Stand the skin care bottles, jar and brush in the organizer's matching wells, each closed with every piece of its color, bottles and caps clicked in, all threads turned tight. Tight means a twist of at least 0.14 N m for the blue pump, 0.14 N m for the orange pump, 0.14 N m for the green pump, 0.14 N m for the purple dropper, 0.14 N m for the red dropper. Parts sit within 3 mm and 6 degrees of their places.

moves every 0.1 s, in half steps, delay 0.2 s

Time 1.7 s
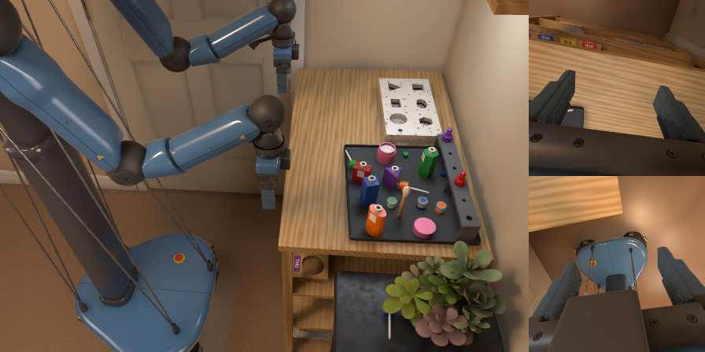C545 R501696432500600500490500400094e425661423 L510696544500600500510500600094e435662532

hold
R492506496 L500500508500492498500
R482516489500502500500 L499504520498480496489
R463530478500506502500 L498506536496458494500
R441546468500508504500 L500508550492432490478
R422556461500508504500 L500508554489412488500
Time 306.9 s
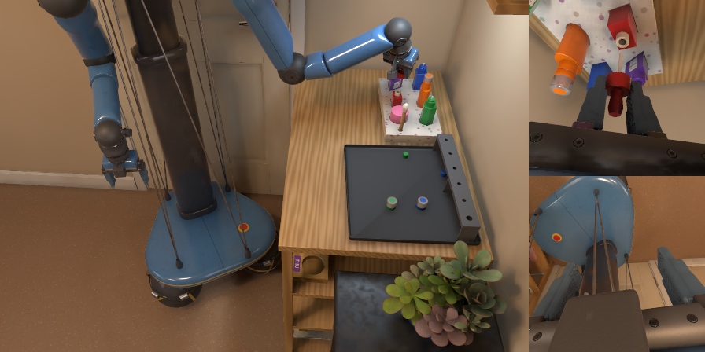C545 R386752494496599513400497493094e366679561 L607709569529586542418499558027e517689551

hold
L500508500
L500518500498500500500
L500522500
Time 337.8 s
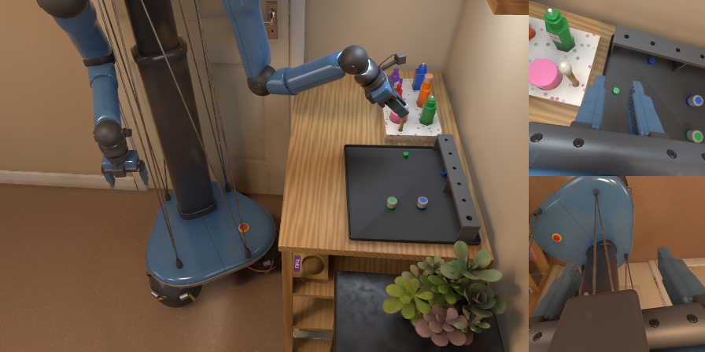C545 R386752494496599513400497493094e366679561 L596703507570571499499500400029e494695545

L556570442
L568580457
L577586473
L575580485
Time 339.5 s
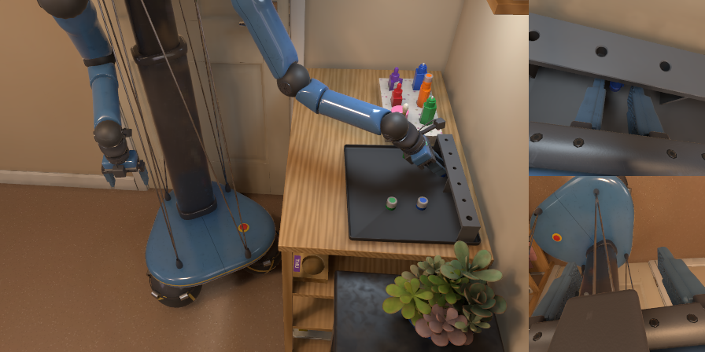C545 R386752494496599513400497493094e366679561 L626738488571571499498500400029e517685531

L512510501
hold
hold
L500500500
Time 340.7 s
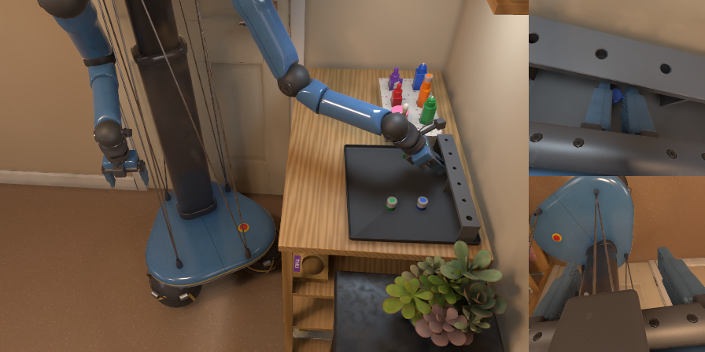C545 R386752494496599513400497493094e366679561 L623735489571571499499500400017e515687532

L429426511500482500500
L421414519500474500500
L423410533500468500500
L432412545500466500500
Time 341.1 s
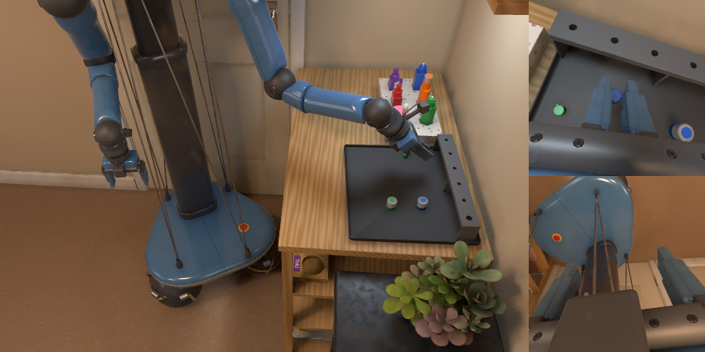C545 R386752494496599513400497493094e366679561 L610722491571570506509500400017e507690535

L449424560500464500500
L467438573502464500500
L490454588502462502500
L512466603500458502500
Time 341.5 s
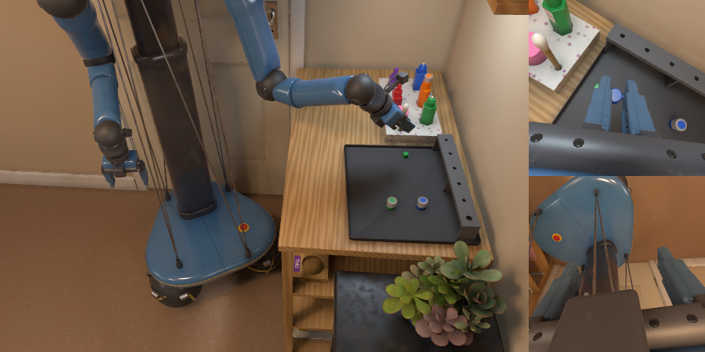C545 R386752494496599513400497493094e366679561 L596702504566570525536499407017e501692537

L531480615500454500500
L543490622502450500500
L551496624502448500500
L553498626500446500500
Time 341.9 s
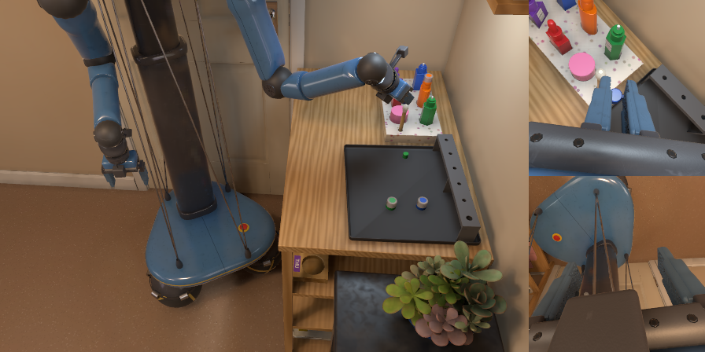C545 R386752494496599513400497493094e366679561 L602697528553571546566500425017e509690538

L551500626500448500500
L553498626502450500500
L553500622502454500500
L553502622500458498500
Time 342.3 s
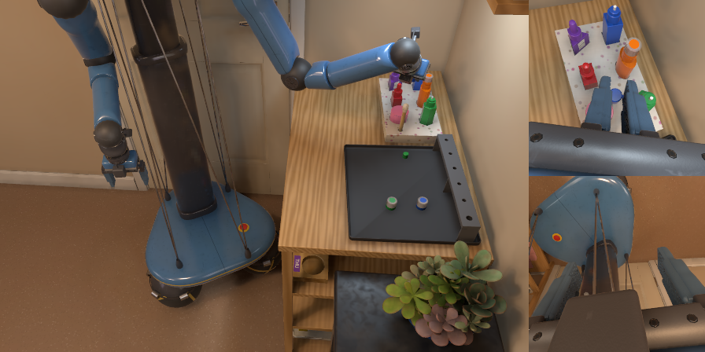C545 R386752494496599513400497493094e366679561 L614697556531571563590500456017e524684541

L551506620500464498500
L549512614500468500500
L542522594500476500500
L533528571500484498500
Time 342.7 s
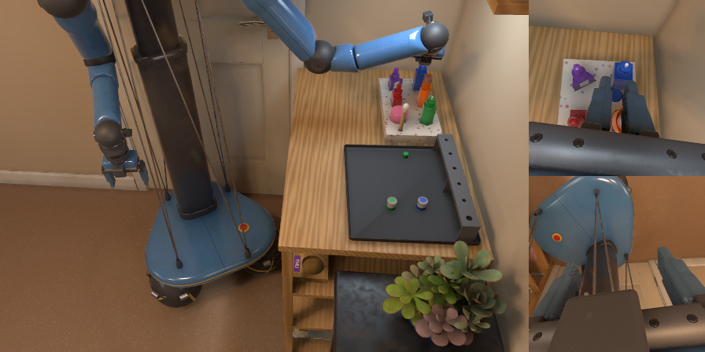C545 R386752494496599513400497493094e366679561 L625699582511571570599501484017e541673549

L520532541500492498500
L507530514
L502518500
L500506498500500500500
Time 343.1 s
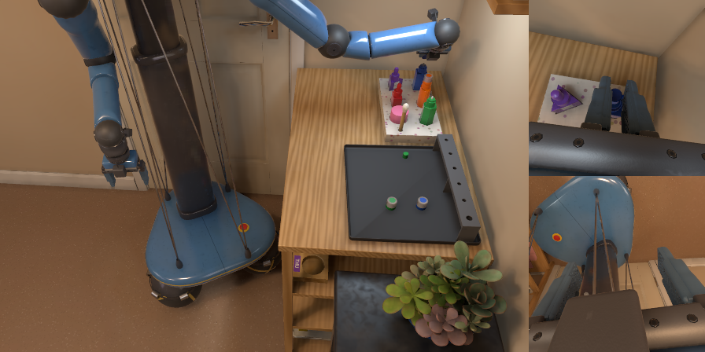C545 R386752494496599513400497493094e366679561 L630705592506571570600500492017e546668553

L500500500
hold
hold
hold
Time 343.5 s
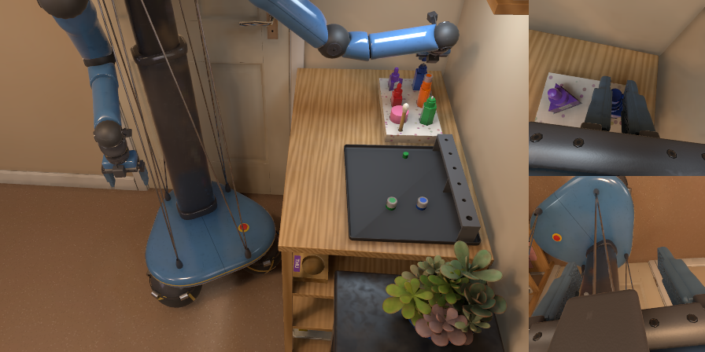C545 R386752494496599513400497493094e366679561 L630706592506571570600500492017e547667553

L502506498
L502514498
L502516500
L502516500500500502500
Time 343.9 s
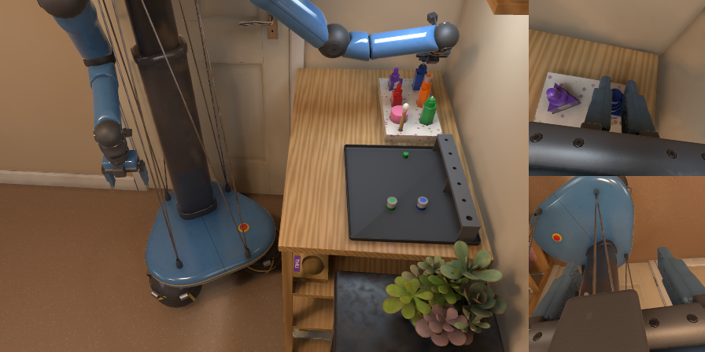C545 R386752494496599513400497493094e366679561 L630708592506571570600500492017e547667553

L502510500
hold
hold
hold
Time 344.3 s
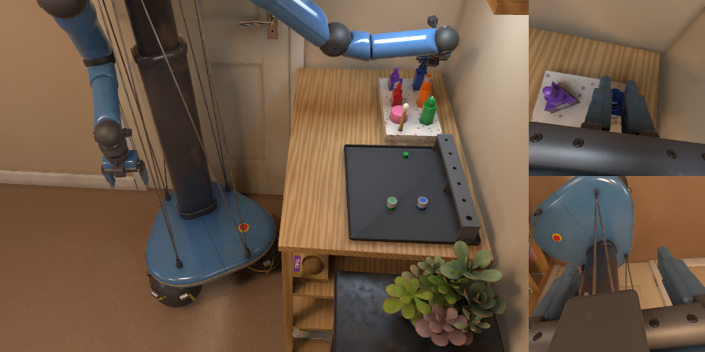C545 R386752494496599513400497493094e366679561 L630710592505571571600501492017e548666553

L502502500500500500500
hold
hold
hold
L502502500500500500510
L502502500500500500509
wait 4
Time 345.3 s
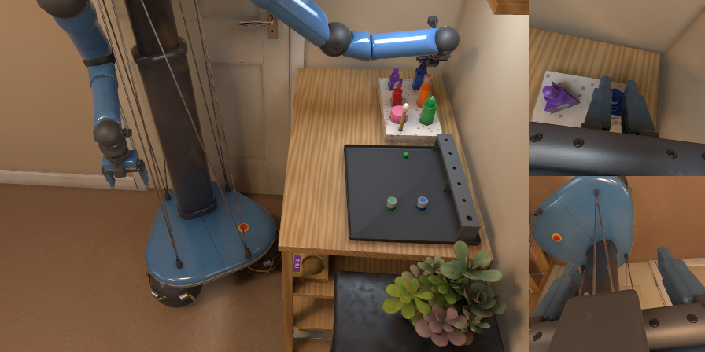C545 R386752494496599513400497493094e366679561 L631710592505570571600501492026e548666553

L498498500494500500500
L496496498482500501500
L498494498466500503500
L498492498448498502500
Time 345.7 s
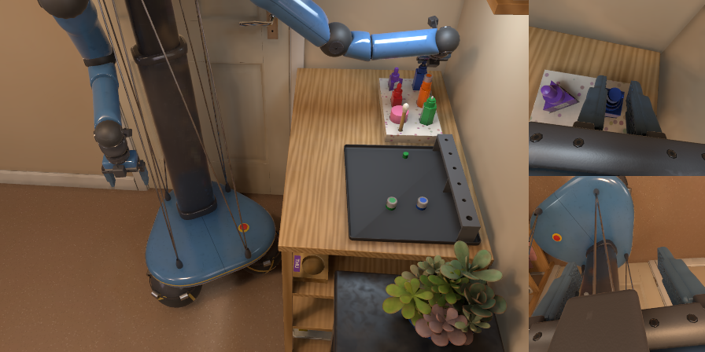C545 R386752494496599513400497493094e366679561 L631710592505572570600501492026e548666553

L498492496436500503500
L498494494430500505500
L500492494434500503500
L500494494450500502500
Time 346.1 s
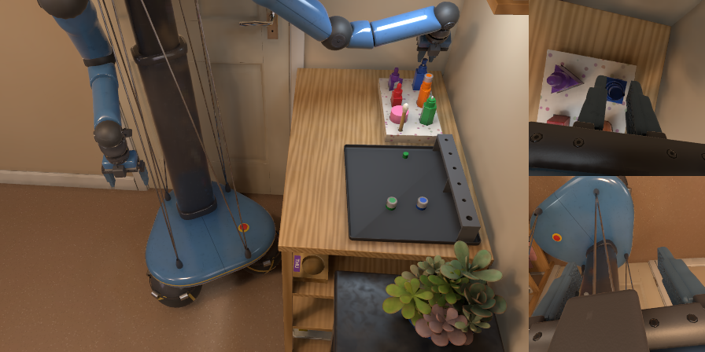C545 R386752494496599513400497493094e366679561 L630709591503592540600500492026e549664561

L498498496468500503474
L498498498486500501500
hold
hold
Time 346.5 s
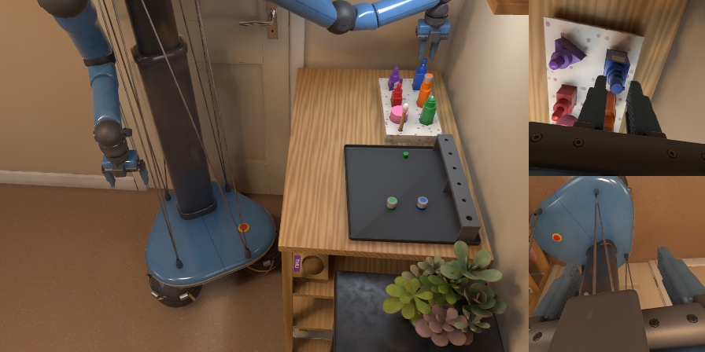C545 R386752494496599513400497493094e366679561 L630708590500600501600500492026e553658572

hold
hold
L500502500
L500508500
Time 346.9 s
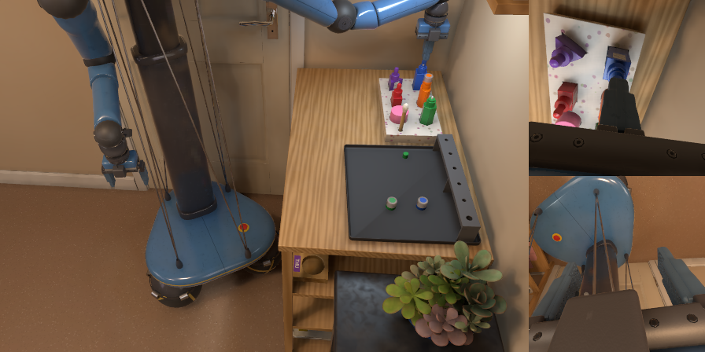C545 R386752494496599513400497493094e366679561 L630708590500600500600500492000e553658572

L500516500
L500522500
L498532500498500502500
L500538500
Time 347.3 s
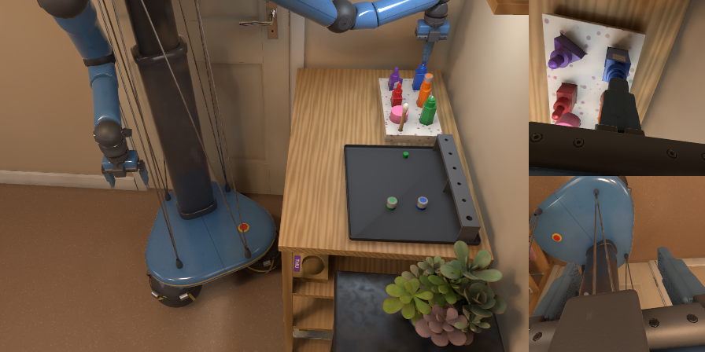C545 R386752494496599513400497493094e366679561 L630708590500600501600500492000e553658572

L502536500
hold
hold
L502522500
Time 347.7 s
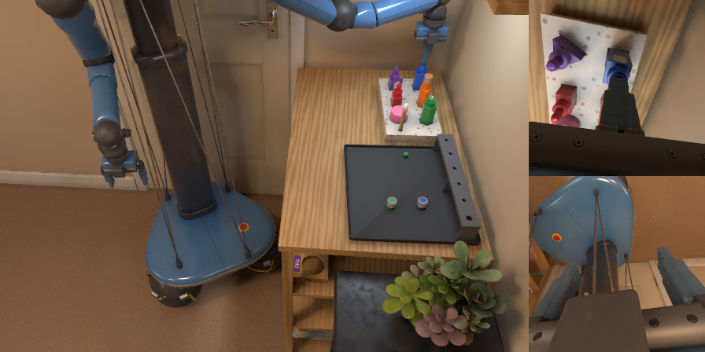C545 R386752494497599513400497493094e366679561 L630710590501600500600499492000e553657572

L502516500
L502510500
L502506500
L502500500
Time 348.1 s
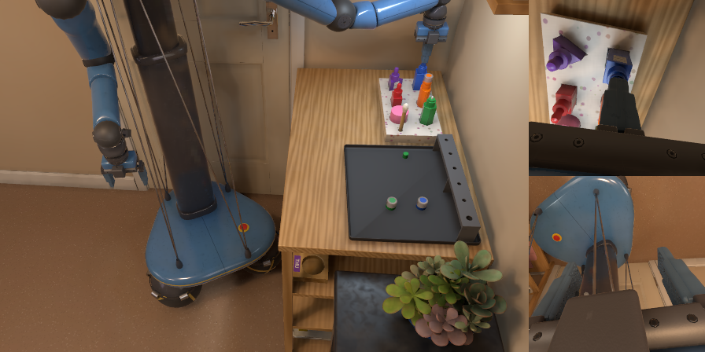C545 R386752494496599513400497493094e366679561 L630710590500600500600500492000e553657572

L502494498502500498500
L502482498
L498472494500502496500
L491466476500506492500
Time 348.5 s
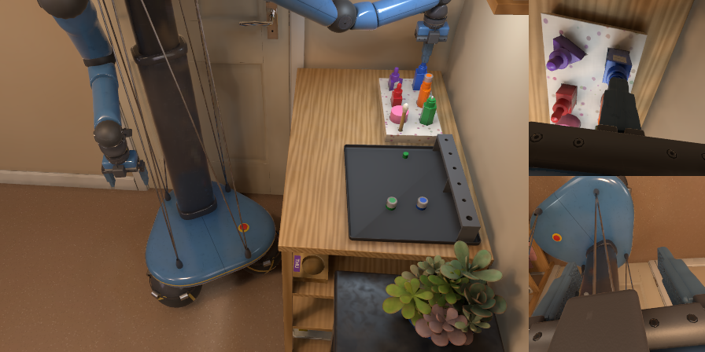C545 R386752494496599513400497493094e366679561 L630709590500600500600500492000e552658572

L482466451501512488500
L473472421501520482500
L464482396501528480510
L459490382503534480500
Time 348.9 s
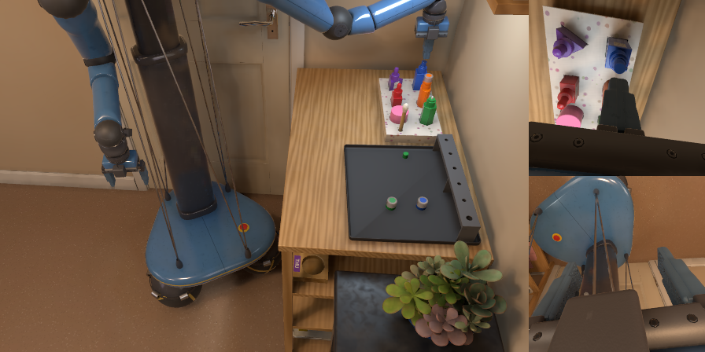C545 R386752494496599513400497493094e366679561 L628702582508600501599492485000e546668566

L459494376503540478518
L457498376503544476500
L457500376503548478528
L457500374505550478500
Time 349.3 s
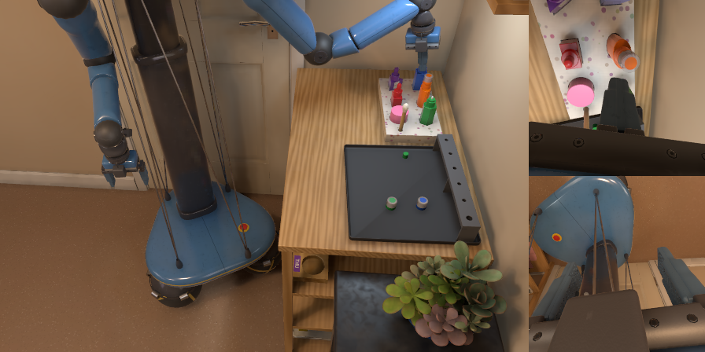C545 R386752494496599513400497493094e366679561 L620700560523597499590478462000e535678557

L457498374507552478510
L457500376509552478500
L457500376509552478504
L455498376511552480500
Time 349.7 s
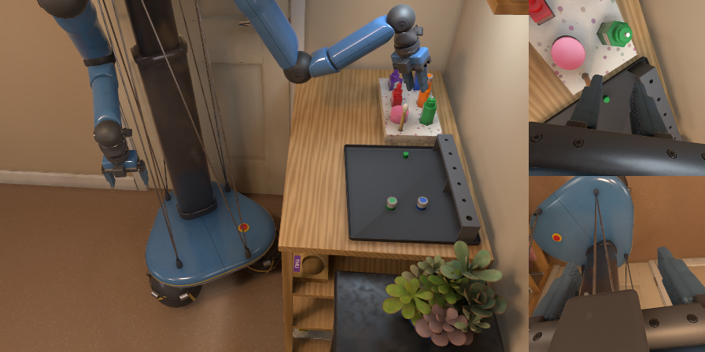C545 R386752494496599513400497493094e366679561 L609699532538592491564467431037e520687548

L455498376515550481500
L457502376517548483500
L461508378517546485500
L471522387517540487500
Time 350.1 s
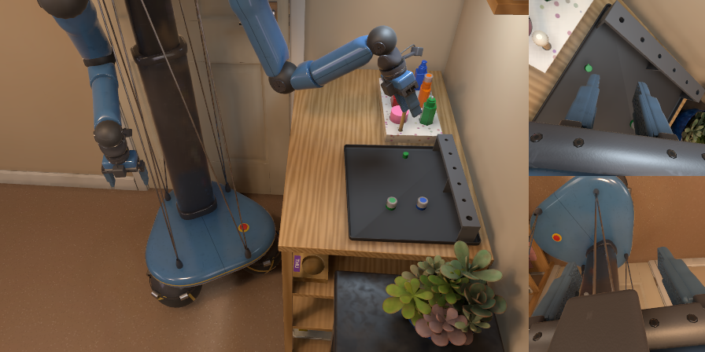C545 R386752494496599513400497493094e366679561 L599699504547587483527468409041e510691542

L482536395516536489500
L498552406516534491500
L511568418516530491500
L527586433518526495500
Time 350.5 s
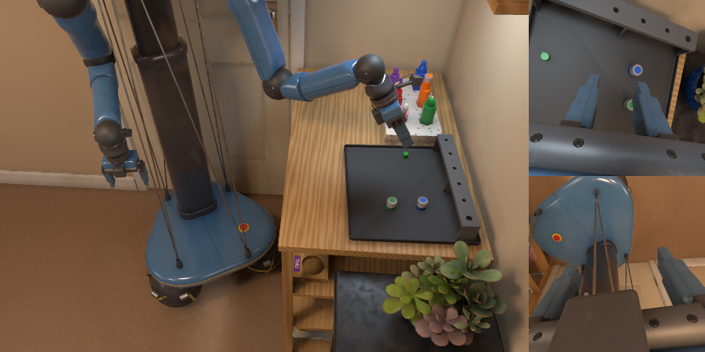C545 R386752494496599513400497493094e366679561 L592704478550584479493480402041e506691534

L538594448518524497500
L537586466516520501500
L535570481512514503500
L528550491506506502500
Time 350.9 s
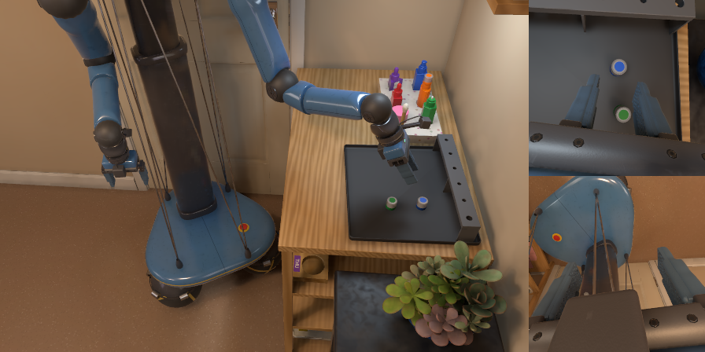C545 R386752494496599513400497493094e366679561 L597722462550585480471494404041e510687527

L518530499502502502500
L510514502
hold
hold
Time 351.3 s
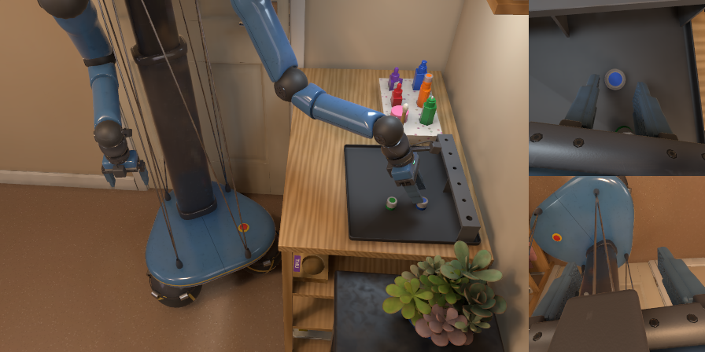C545 R386752494496599513400497493094e366679561 L602734459547587482465500406041e515683523

hold
L508514498
L514528495
L516530495502498500500
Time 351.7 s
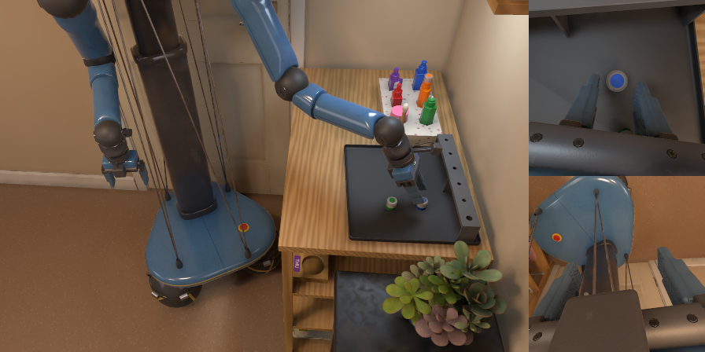C545 R386752494496599513400497493094e366679561 L603735459547587482465500406041e516683523

L514528495502498500478
L508514496
L502504500
hold
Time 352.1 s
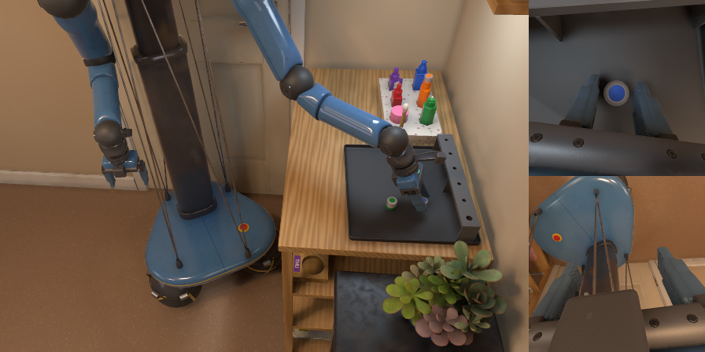C545 R386752494496599513400497493094e366679561 L606742458547587484466501406041e519680520

hold
hold
L500498500
L500486500
L500468500500500500490
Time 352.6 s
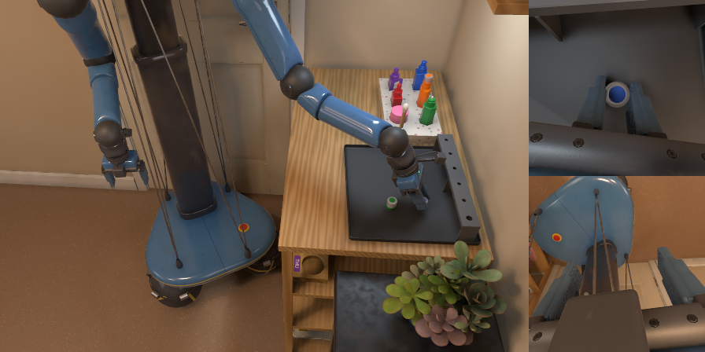C545 R386752494496599513400497493094e366679561 L606741458547587483466501406027e519680520

L500442504500494500500
L502418508500486500500
L503396518500478500500
L505384530500472500500
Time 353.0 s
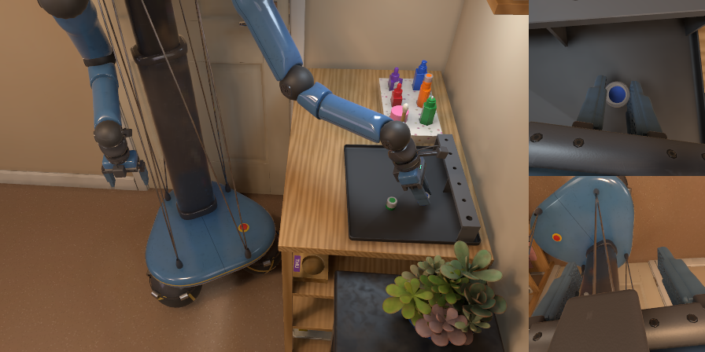C545 R386752494496599513400497493094e366679561 L607732458548587485469500405027e519680520

L508390544500468500500
L513402561500464500500
L517420581500462500500
L518438597502458500500
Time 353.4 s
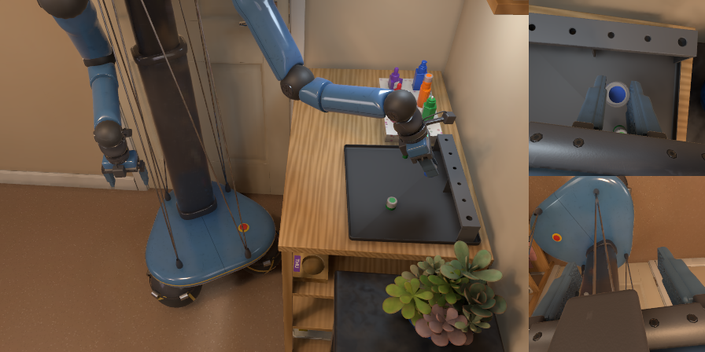C545 R386752494496599513400497493094e366679561 L608708466550586495490500401027e521679520

L519458613502454500500
L523474625500450500500
L522490633500448502500
L522498635502446502500
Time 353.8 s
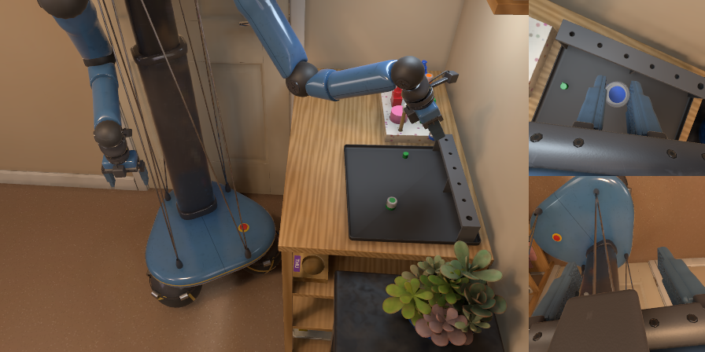C545 R386752494496599513400497493094e366679561 L612695489549586511523500403027e525679525

L522500635502444500500
L520500635502444500500
L518498635502444500500
L518498633500446500500
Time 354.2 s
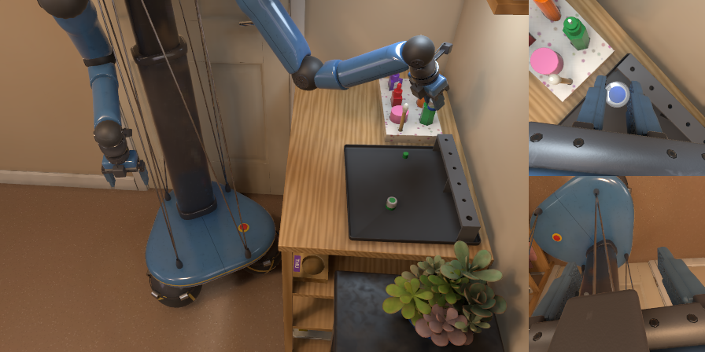C545 R386752494496599513400497493094e366679561 L618695519540587530561500420027e530678533

L519498631500448500500
L519500631502450500500
L521500631502454500500
L519500629500458498500
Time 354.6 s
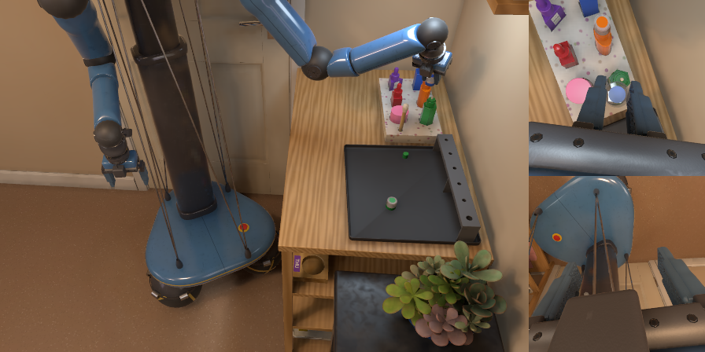C545 R386752494496599513400497493094e366679561 L622695545526587542585500448027e536676539

L519504627500464498500
L519512621502470500500
L516520601502476500500
L513528577500484498500
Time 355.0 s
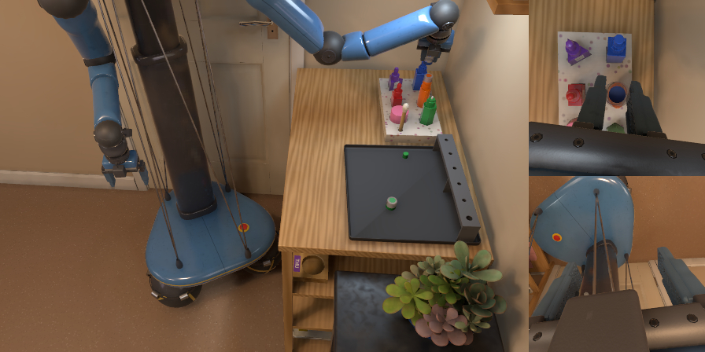C545 R386752494496599513400497493094e366679561 L627696577509587549598500481027e546668553

L508534542500492498500
L503530514500496500500
L500518500
hold
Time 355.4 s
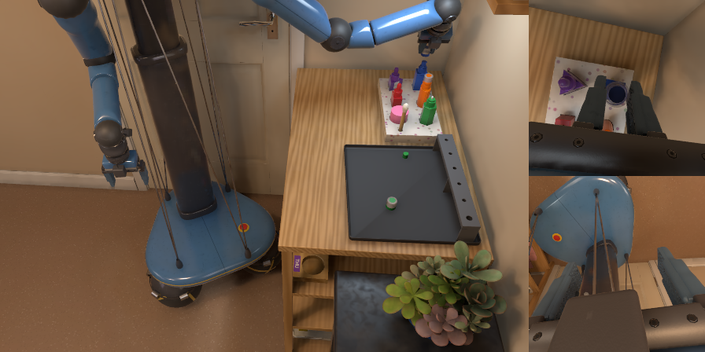C545 R386752494496599513400497493094e366679561 L629702592504587550600500492027e549665558

L498500498
hold
L500502500
L504508500498502500500
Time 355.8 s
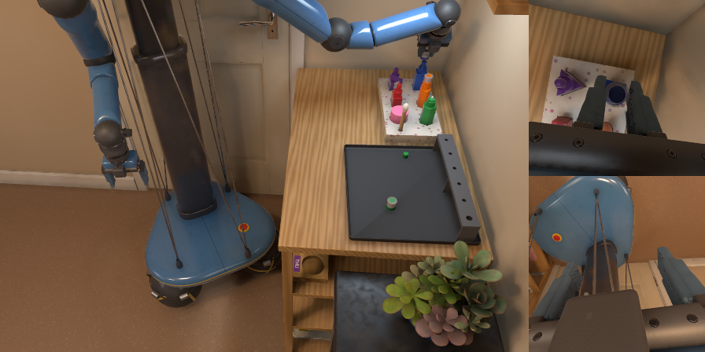C545 R386752494496599513400497493094e366679561 L629704592504586550600500493027e548665558

L506516498
L504518498
L502518500
L498518500
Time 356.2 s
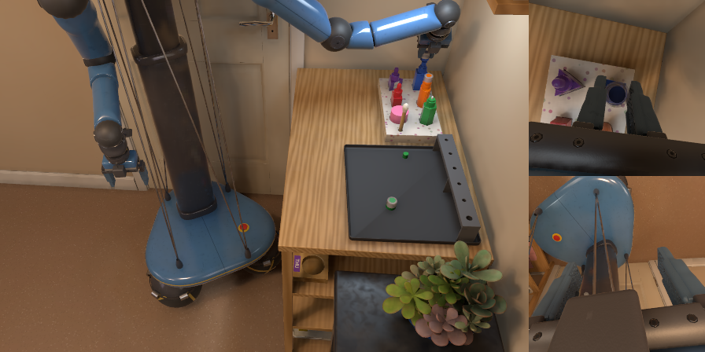C545 R386752494496599513400497493094e366679561 L630706592504587549600500492027e549665558

L496518500
L498518500
L500518500
L500510500
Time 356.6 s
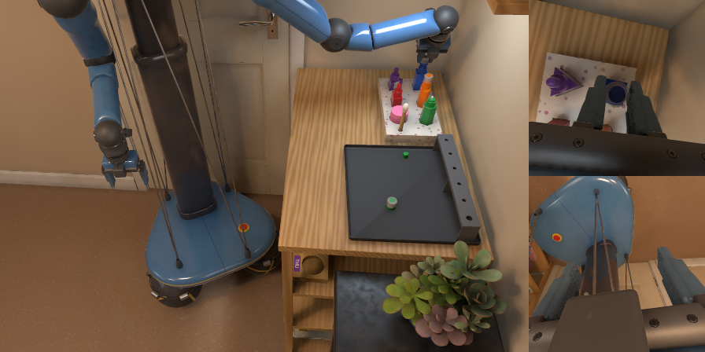C545 R386752494496599513400497493094e366679561 L630711591504587549600500492027e548666558

hold
hold
L500502500498500502511
hold
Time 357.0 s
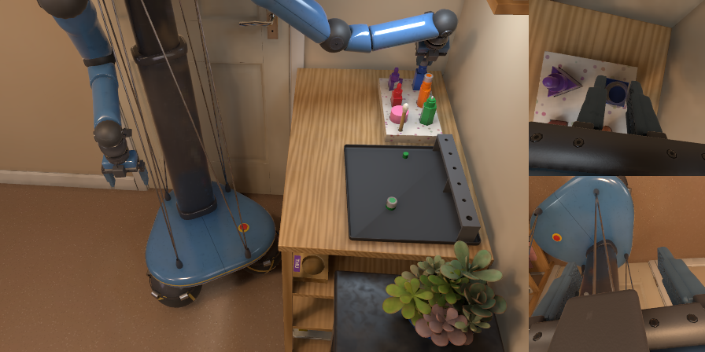C545 R386752494496599513400497493094e366679561 L630712591504587549600500492027e548666558

L500502500500500500500
hold
hold
hold
